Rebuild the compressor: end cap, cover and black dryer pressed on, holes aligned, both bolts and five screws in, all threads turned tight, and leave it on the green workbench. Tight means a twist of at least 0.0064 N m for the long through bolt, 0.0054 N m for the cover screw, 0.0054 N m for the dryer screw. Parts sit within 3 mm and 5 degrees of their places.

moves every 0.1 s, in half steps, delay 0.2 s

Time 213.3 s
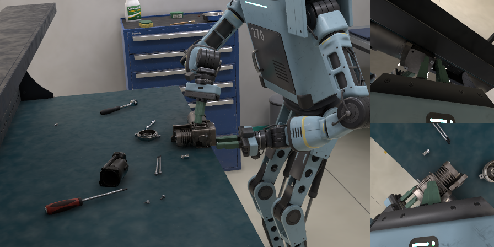C521 R503660669481590461410500543000e503629764 L519677666401499490509528404018e623641625

L498500499492500498482
L500502500453500493500
L500502500409500488500
L500502500390500485500e502500501
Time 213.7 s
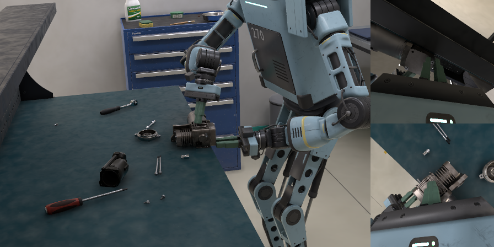C521 R503660669481590461410500543000e503629764 L519677666401500490510521403009e623641625

L500502500388500484500
L500502500386500483500
L501500498385500485500
L501500498385500485500
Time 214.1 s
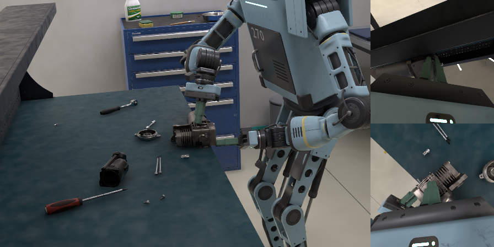C521 R503660669481590461410500543000e503629764 L519677666401500490508442419008e624641626

L499500497387500486500
L499500497387500486500e502500501
L499500497385500485500
L499500497385500485500
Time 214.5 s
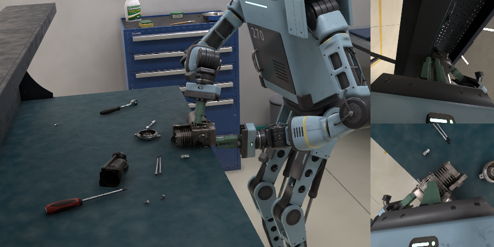C521 R503660669481590461410500543000e503629764 L519677666401500490499400502008e625642627

L501500498385500485500
L501498498385500485500
L501498498385500485500
L501498498387500486500e503500502
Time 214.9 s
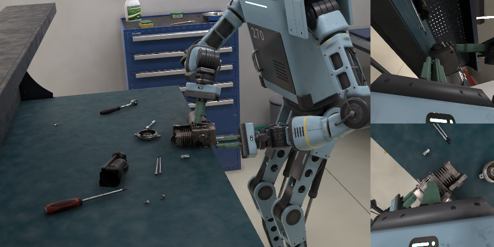C521 R503660669481590461410500543000e503629764 L519677666401501490492438578008e627642629

L501498498387500486500
L501498498385500485500
L500498500385500485500
L500498500385500485500
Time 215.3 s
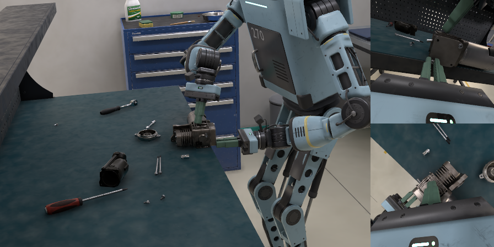C521 R503660669481590461410500543000e503628764 L519677666401500490490520597008e628643630

L500498500385502485500
L500498500385500485500
L500500500402500488510
L500500500483502497509
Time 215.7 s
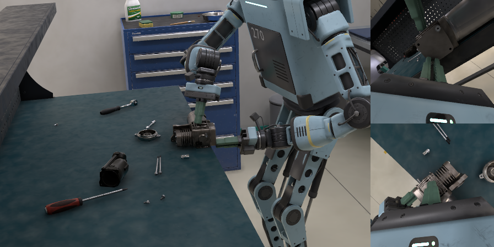C521 R503660669481590461410500543000e503628764 L519677666401500490494582556008e630643632

L500500500568500508500e492496486
L498502499607500512500
L498502499613500514500
L499500497613498514500
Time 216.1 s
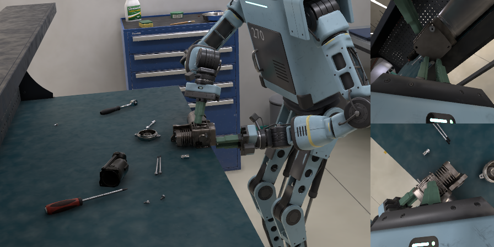C521 R503660669481590461410500543000e503629764 L519677666400500490493571570017e629643631

L500500500615500515500
L500502500615500515500
L499502497613500514500
L498500499613500514500
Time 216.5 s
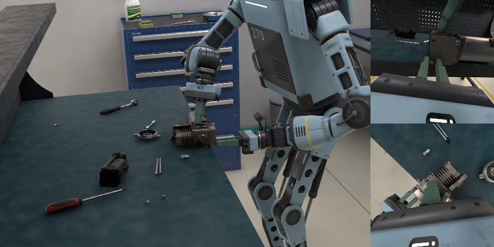C521 R503660669481590461410500543000e503629764 L519677666401500490490492599017e628642630

L498500499615500515500e490498489
L498502499616500513500
L498502499614500512500
L498500499613500514500
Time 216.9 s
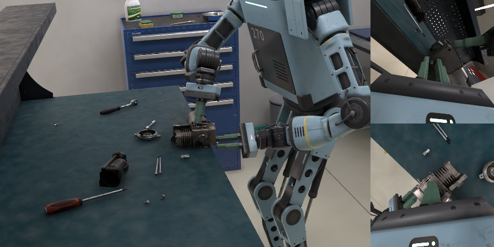C521 R503660669481590461410500543000e503629764 L519677666400500490494419558017e626642628

L498500499613500514500
L499502497613500514500
L499502497615498515500e492498493
L498502499616500513500
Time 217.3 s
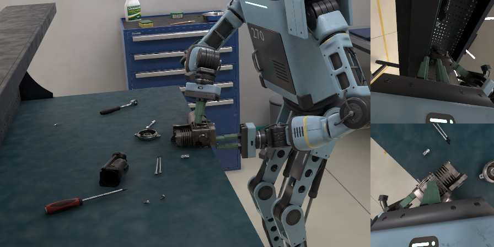C521 R503660669481590461410500543000e503629764 L519677666400500490501401486017e626642627

L498500499613500514500
L500500500613500514500
L500502500615500515500
L498502499615500515500
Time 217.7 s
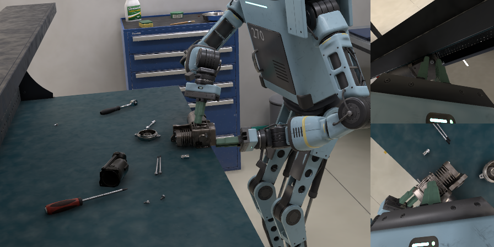C521 R503660669481590461410500543000e503629764 L519677666401500490509447416017e624641626

L498500499607500512500
L498500499566500507500
L498502499522500502500
hold
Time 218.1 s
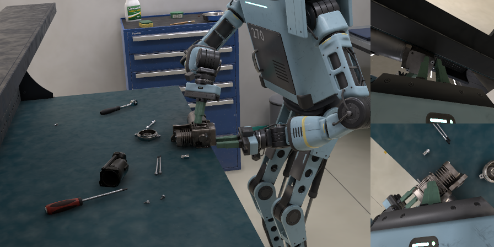C521 R503660669481590461410500543000e503629764 L519677666401500490510527404017e624641626

hold
L498500499452500495482e495498497
L499500497404500489500
L499502497389500487500
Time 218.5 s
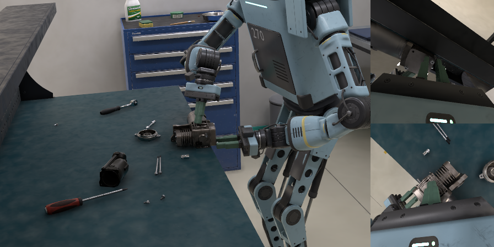C521 R503660669481590461410500543000e503629764 L519677666401500490510514401012e623641626

L500502500387500486500
L499502497385500485500
L499502497385500485500
L499502497387498486500
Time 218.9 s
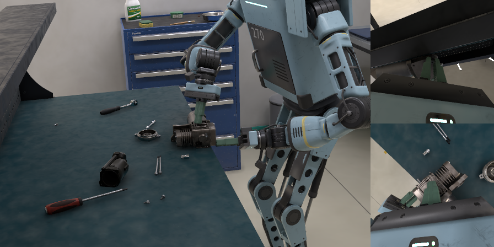C521 R503660669481590461410500543000e503628764 L519677666400500490507434426008e624641626

L499502497387498486500
L499500497385500485500e503502502
L499500497385500485500
L499500497386498488500
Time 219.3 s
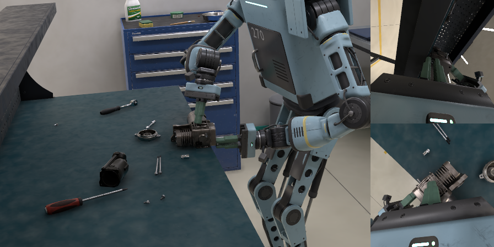C521 R503660669481590461410500543000e503628764 L519677666400500490501400492008e625642628

L501500498386498488500
L501500498387498486500
L501500498387500486500
L501500498387500486500e503500502
